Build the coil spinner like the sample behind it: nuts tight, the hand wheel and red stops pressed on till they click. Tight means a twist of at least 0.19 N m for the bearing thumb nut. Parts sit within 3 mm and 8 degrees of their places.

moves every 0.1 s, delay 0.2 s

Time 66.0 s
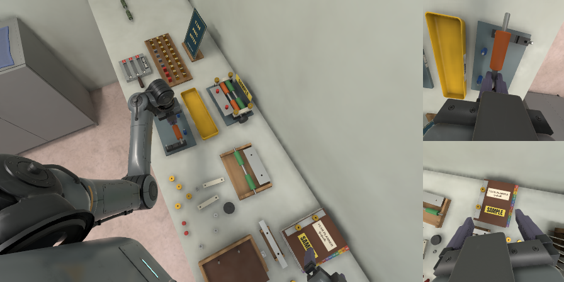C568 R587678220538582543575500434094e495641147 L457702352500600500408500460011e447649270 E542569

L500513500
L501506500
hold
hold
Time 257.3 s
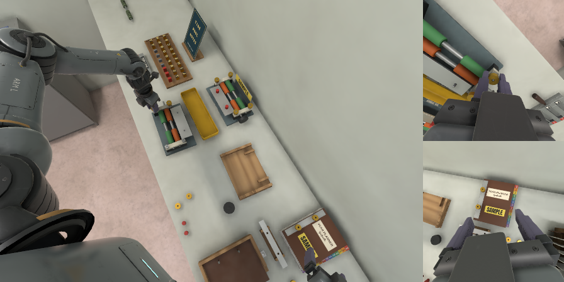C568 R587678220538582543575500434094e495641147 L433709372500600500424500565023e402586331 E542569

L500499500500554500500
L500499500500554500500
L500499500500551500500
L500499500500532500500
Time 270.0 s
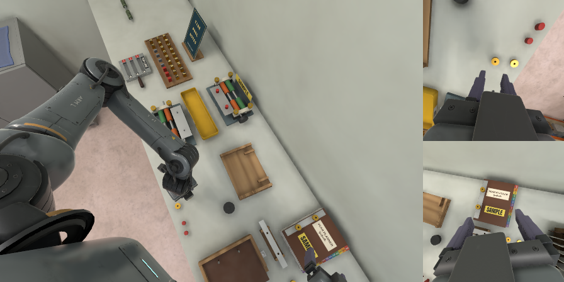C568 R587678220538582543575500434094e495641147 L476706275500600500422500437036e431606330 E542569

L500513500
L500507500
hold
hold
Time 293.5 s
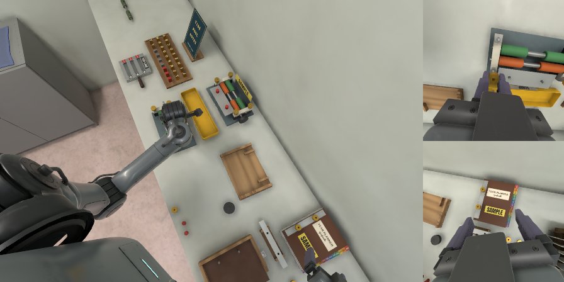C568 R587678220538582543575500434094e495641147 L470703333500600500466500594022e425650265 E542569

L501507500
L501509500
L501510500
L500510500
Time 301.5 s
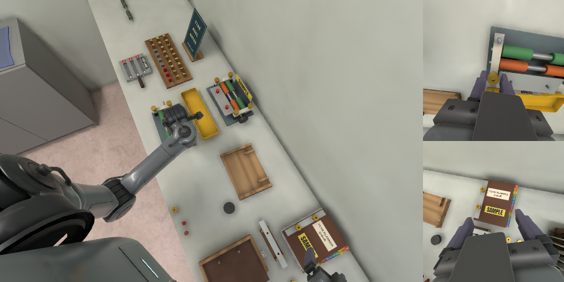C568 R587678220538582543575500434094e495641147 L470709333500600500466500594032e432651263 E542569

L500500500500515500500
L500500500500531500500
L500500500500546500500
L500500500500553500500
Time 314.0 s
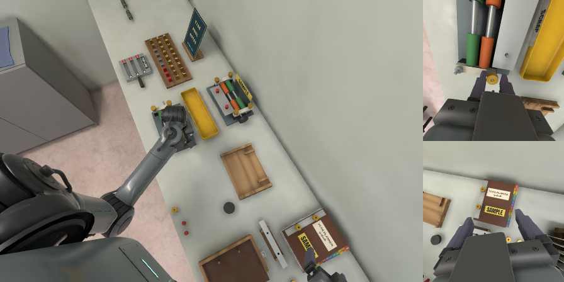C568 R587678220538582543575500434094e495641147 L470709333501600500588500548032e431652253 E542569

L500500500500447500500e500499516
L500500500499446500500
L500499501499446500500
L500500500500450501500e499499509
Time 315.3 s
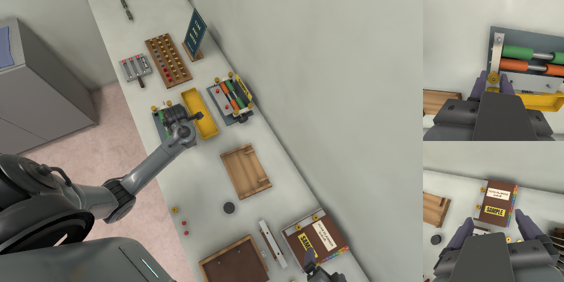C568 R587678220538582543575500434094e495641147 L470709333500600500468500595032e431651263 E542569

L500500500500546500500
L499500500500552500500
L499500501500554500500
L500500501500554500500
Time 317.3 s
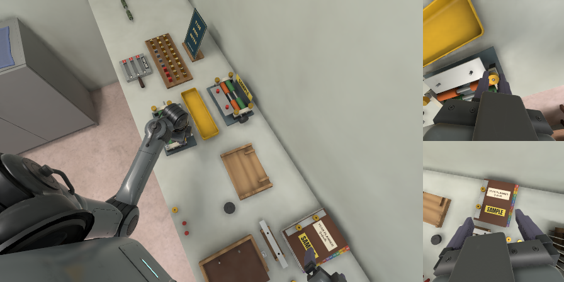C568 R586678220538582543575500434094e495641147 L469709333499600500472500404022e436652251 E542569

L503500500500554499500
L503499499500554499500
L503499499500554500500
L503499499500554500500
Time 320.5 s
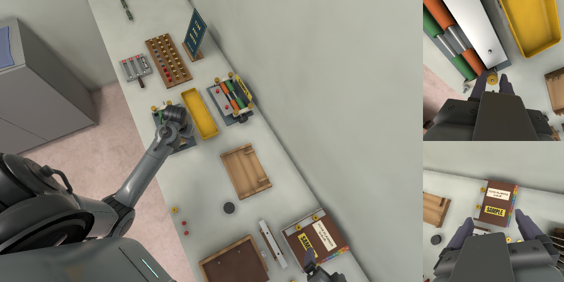C568 R587678220538582543575500434094e495641147 L470710333500600500598500481031e432652251 E542569

L500500500500446501500
L500500500500446501500
L500500501500449500500
L500500500500469499500
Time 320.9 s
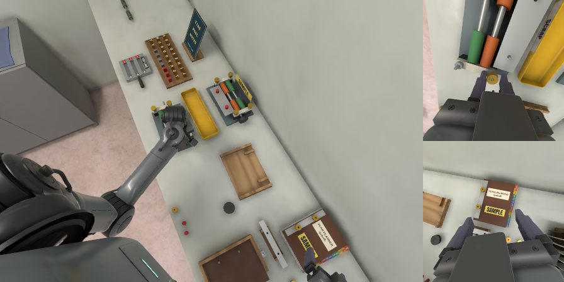C568 R587678220538582543575500434094e495641147 L470709333500600500580500560031e431652255 E542569

L500500500500490500500
hold
hold
L500500500500501500469
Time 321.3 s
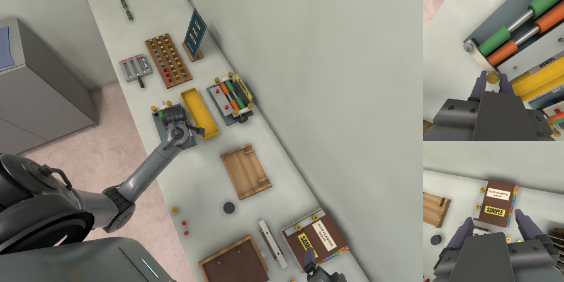C568 R587678220538582543575500434094e495641147 L470710333500600500542500591031e431652257 E542569

L500500500500503500500
L500500500500507500500
L500500500500514500500
L501499501500530500500
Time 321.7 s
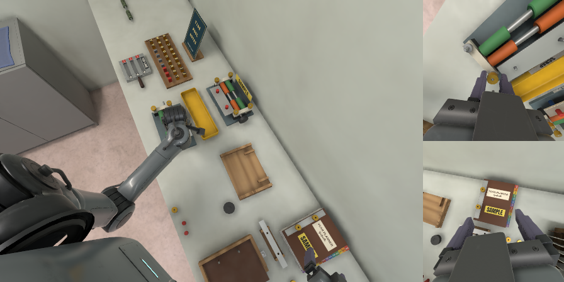C568 R587678220538582543575500434094e495641147 L470710333500600500544500590028e431652257 E542569

L501499501500545500500
L501499501500551500500
L501499502500552500500
L501499502500552500500
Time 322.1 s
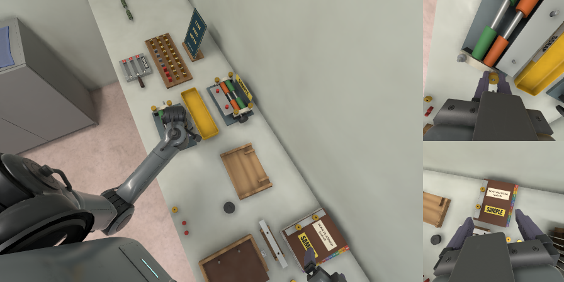C568 R586678220538582543575500434094e495641147 L470710332500600500578500563022e431652255 E542569

L502499502500552500500
L502499502500552500500
L502499502500552499500
L502499502500552499500
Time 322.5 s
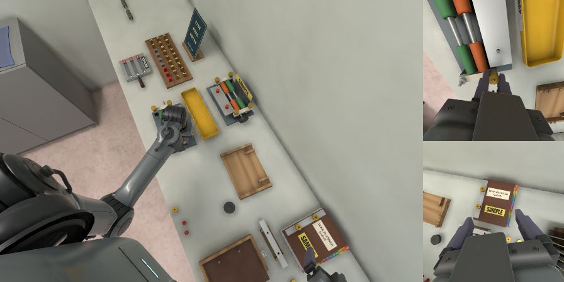C568 R586678220538582543575500434094e495641147 L470710332500600500599500489022e432652252 E542569

L503499502500552499500
L503499502500552499500
L503499501500552499500
L503499501500553499500
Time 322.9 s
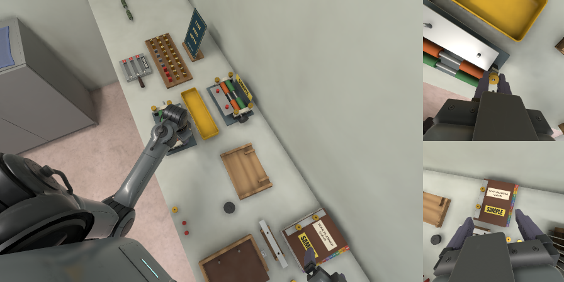C568 R586678220538582543575500434094e495641147 L469710332499600500562500421022e433652250 E542569

L503499501500553499500
L503499501500552499500
L503499501500551500500
L503499500500545500500
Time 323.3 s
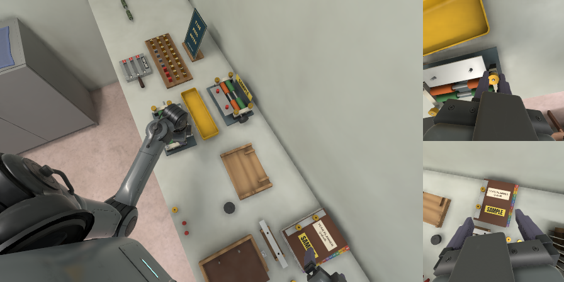C568 R586678220538582543575500434094e495641147 L469710333499600500487500401022e435652250 E542569

L503499500500537500500
L503499500500529500500
L503499500499522500500
L503499500499513499500
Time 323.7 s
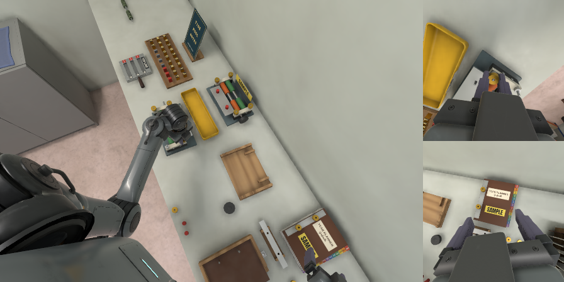C568 R586678220538582543575500434094e495641147 L469710333499600501429500430022e437652252 E542569

L503499500500506499500
hold
hold
L502499500500502500510
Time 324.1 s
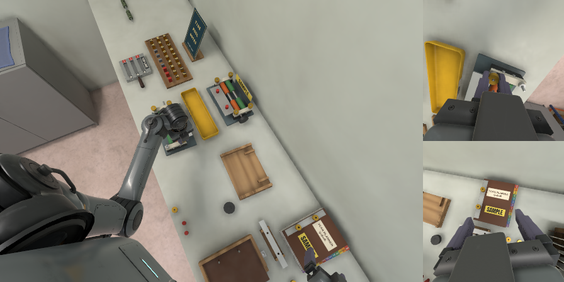C568 R586678220538582543575500434094e495641147 L470710333500600500417500444022e439652253 E542569

L502499500500502500509
hold
L502499500
hold
hold
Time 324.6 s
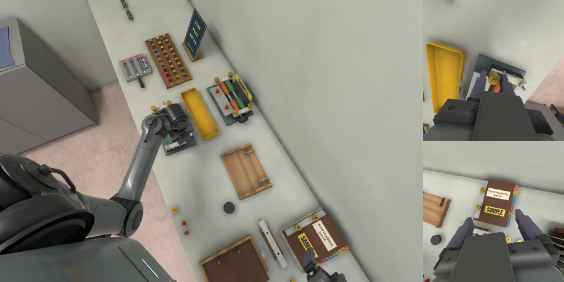C568 R587678220538582543575500434094e495641147 L470709333500600500416500446032e439652253 E542569

hold
hold
L500493499500500500504
L500486497500499500500
L499480489500496500500e510499482
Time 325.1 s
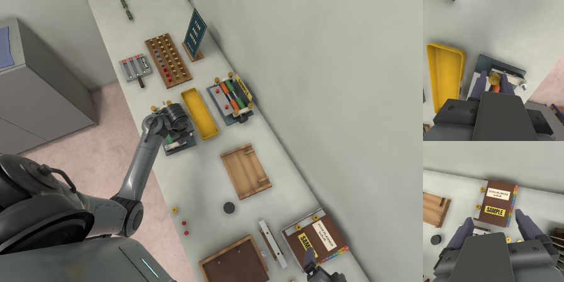C568 R587678220538582543575500434094e495641147 L470709333500600500416500446031e439652253 E542569

L497478477500491500500
L495484462500479500500
L495493452500467500500e470493454
L494499446499458500500e454489454
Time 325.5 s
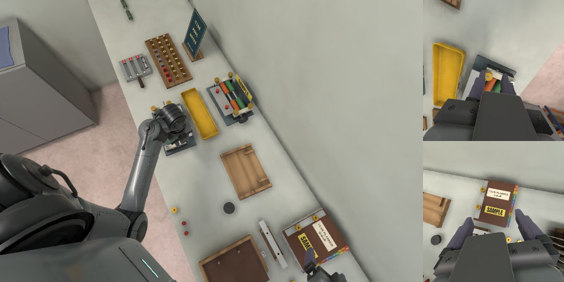C568 R587678220538582543575500434094e495641147 L469700326500600501422500437035e443651245 E542569

L493501445499454500500e452485459
L494500446500452500500e451481465
L494500446500451500500
L494500446500451500500
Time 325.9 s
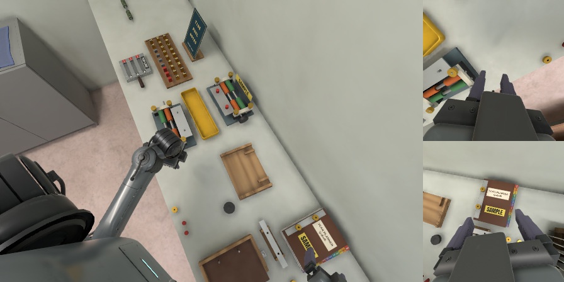C568 R587678220538582543575500434094e495641147 L467699302500600500476500403035e426646226 E542569

L494501446500451500500
L495503449499454499500
L496505453499458499500
L497513459500465500500
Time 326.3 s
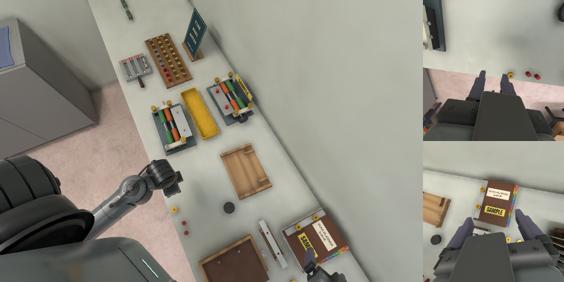C568 R587678220538582543575500434094e495641147 L464699278499600500548501412035e398635220 E542569

L497523468500474500500
L498527480500484500500
L500525489499492499500
L500519496
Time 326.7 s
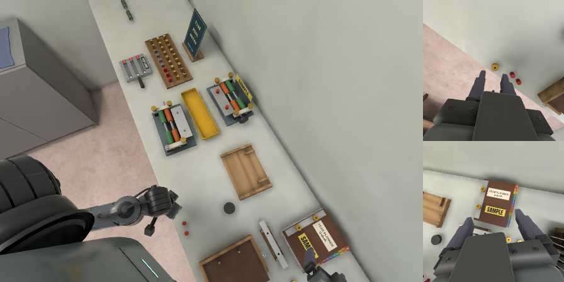C568 R586678220538582543575500434094e495641147 L463707262499600500583501444035e378628239 E542569

L500513499500499500500
L500507502
hold
hold
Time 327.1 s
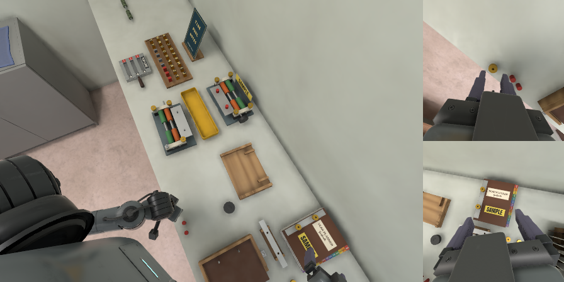C568 R587678220538582543575500434094e495641147 L463714260500600500586500448035e380629239 E542569

L500506499
L500513500
L501519500
L501523500
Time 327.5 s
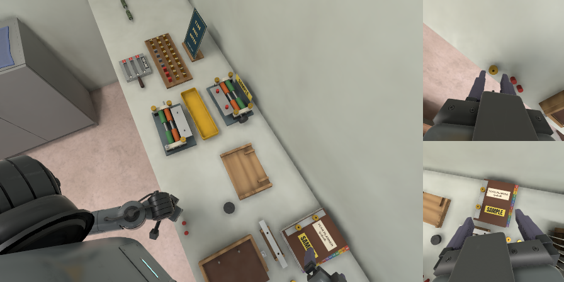C568 R587678220538582543575500434094e495641147 L462716260500600500585500448035e380630239 E542569

L500519501
L499512501
L499506500
hold
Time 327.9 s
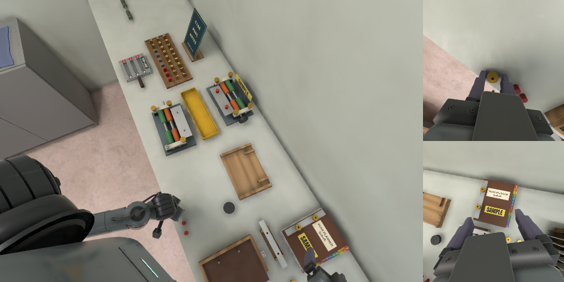C568 R587678220538582543575500434094e495641147 L463725260500600500585500448035e383632238 E542569

hold
hold
L500500500500500500464
hold
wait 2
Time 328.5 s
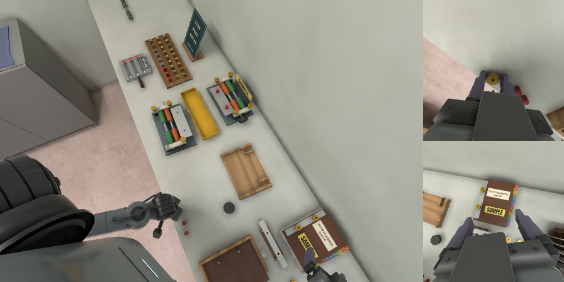C568 R587678220538582543575500434094e495641147 L463726260500600500585500448035e384632237 E542569

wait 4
L500500500500500500510
L500500500500499500506
L500500500500498500500
L500500500500495500500
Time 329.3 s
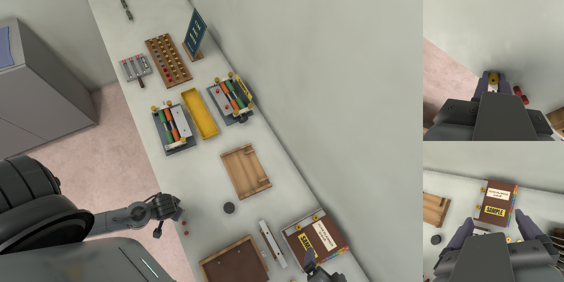C568 R587678220538582543575500434094e495641147 L463726260500600500586500448023e384632237 E542569

L500500500500481500500
L500500500500469500500
L500500499500477500500
hold
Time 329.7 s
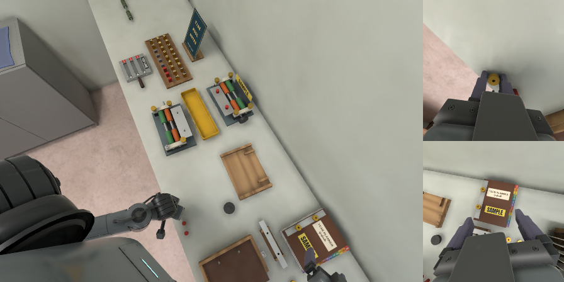C568 R587678220538582543575500434094e495641147 L463726260500600500594500467029e385632234 E542569

L499500501500499500500
hold
hold
hold
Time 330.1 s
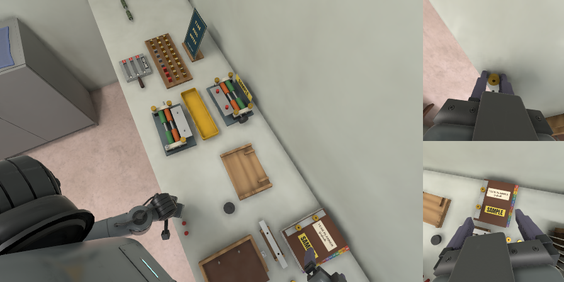C568 R587678220538582543575500434094e495641147 L462726260500600500598500480029e387632229 E542569

hold
L500500500500500500470
hold
hold
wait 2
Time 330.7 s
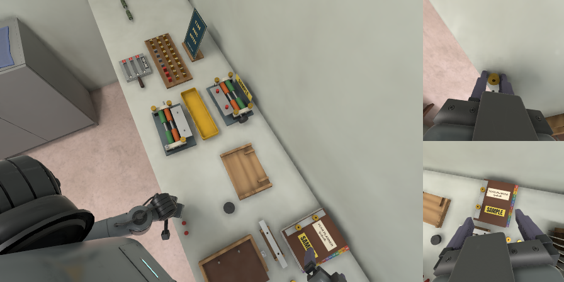C568 R587678220538582543575500434094e495641147 L462726260500600500598500480029e387632229 E542569

hold
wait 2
L501492500
L501482500
L499469501500499500500
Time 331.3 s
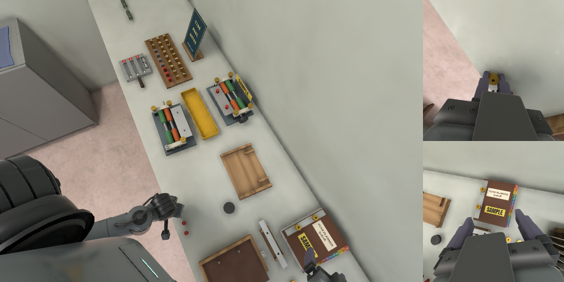C568 R587678220538582543575500434094e495641147 L463725260500600500598500480022e387632229 E542569

L499457504500496500500
L498454513500486500500
L497459523500474501500
L496472534500462501500
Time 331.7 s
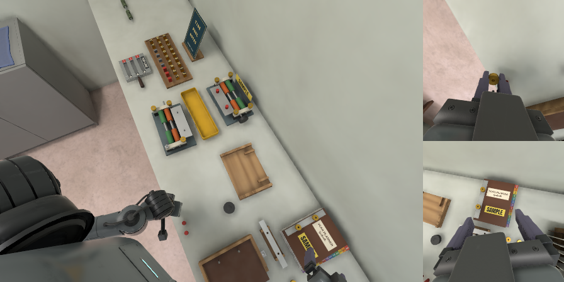C568 R587678220538582543575500434094e495641147 L462710261501600500599499486022e381629234 E542569

L494485544500454500500
L493494548500449500500
L493500549500448501500
L492501552501449501500
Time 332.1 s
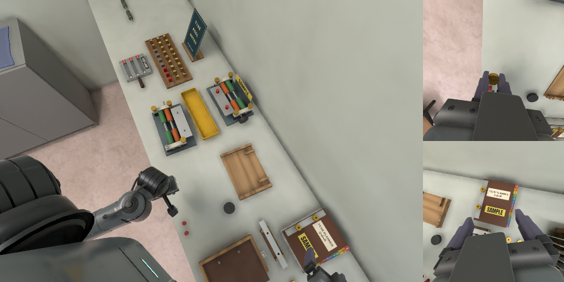C568 R587678220538582543575500434094e495641147 L460699277501600499589500545022e387631227 E542569

L492500551501449500500
L492500549500449500500
L492501549500450501500
L492500549500456501500
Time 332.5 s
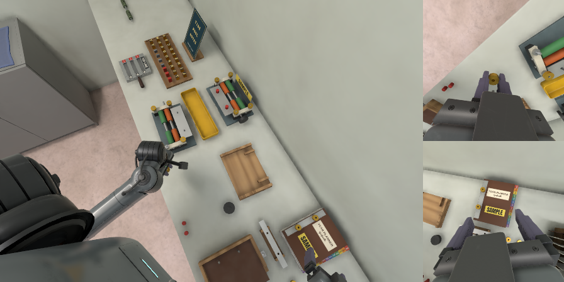C568 R587678220538582543575500434094e495641147 L457699299501600500531500595022e403641230 E542569

L493500546501465500500
L495504536500478500500
L496509526500489501500
L497511516
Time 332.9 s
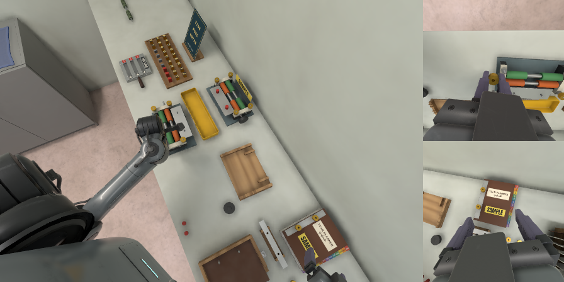C568 R587678220538582543575500434094e495641147 L453700320501600500471500596022e411648245 E542569

L499510507501499500500
L500506501
hold
hold
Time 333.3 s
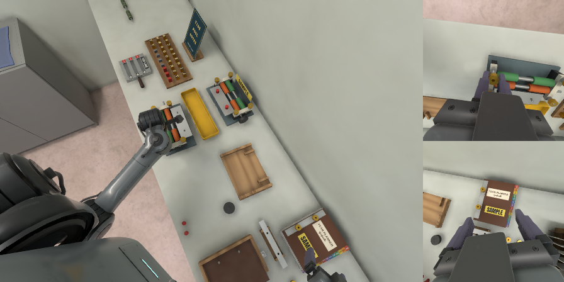C568 R587678220538582543575500434094e495641147 L453704326500600500464500593022e419650249 E542569

hold
hold
L499503500
L499507500
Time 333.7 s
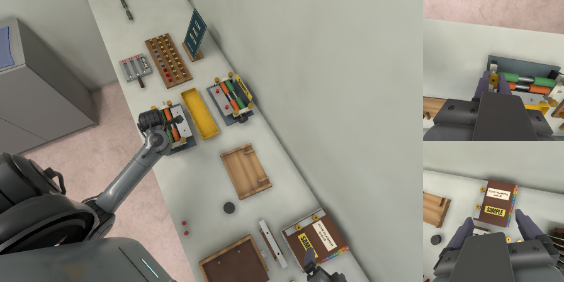C568 R587678220538582543575500434094e495641147 L453704326500600500464500593022e419650249 E542569

L500509500
L501509500
L500508500
L500507500
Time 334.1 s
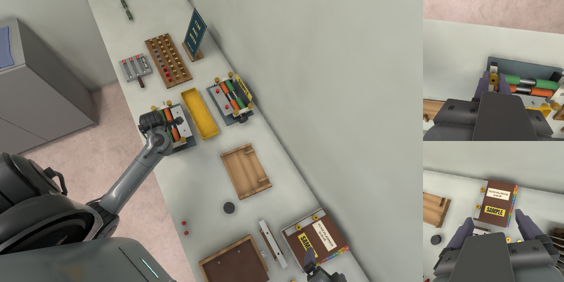C568 R587678220538582543575500434094e495641147 L452707326500600500464500593022e422650247 E542569

L500504500
hold
hold
L500502500500512500500
L500502500500525500500
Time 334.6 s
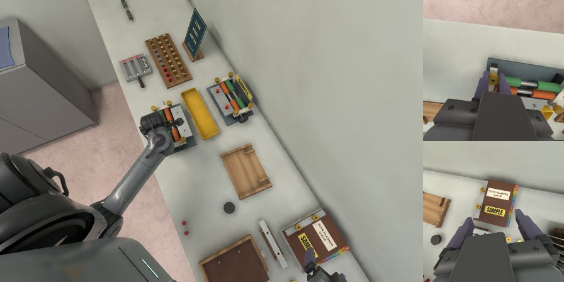C568 R587678220538582543575500434094e495641147 L452709326500600500464500593022e425651246 E542569

L500502500500538500500
L500502500500548500500
L500502500500553500500
L500502501500554500500
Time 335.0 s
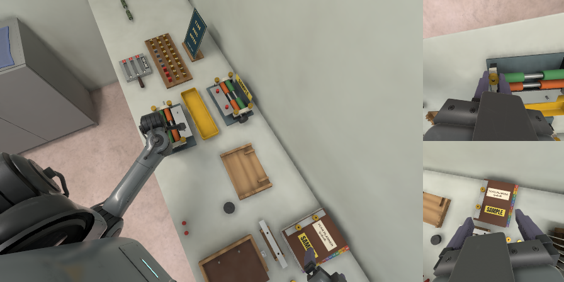C568 R587678220538582543575500434094e495641147 L452709325500600500498500600022e426651244 E542569

L500502501500554500500
L500502501501554500500
L500502501501554500500
L500502501500554500500
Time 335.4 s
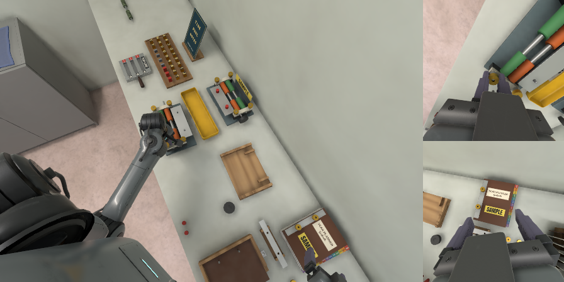C568 R587678220538582543575500434094e495641147 L452709325500600500571500571022e428650240 E542569

L500502501500554500500
L501502501501554500500
L501502501501554500500
L501502501500554500500
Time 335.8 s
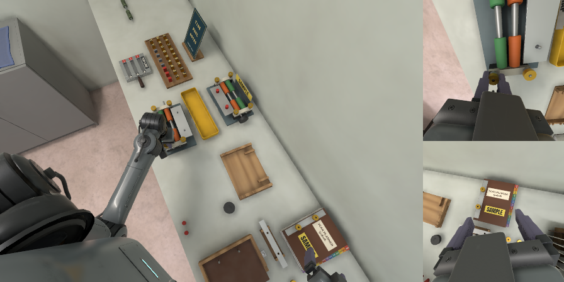C568 R587678220538582543575500434094e495641147 L452709325500600500600500497022e430650238 E542569

L501502501500554500500
L501501501500554500500
L501501501500554500500
L501501501500554499500
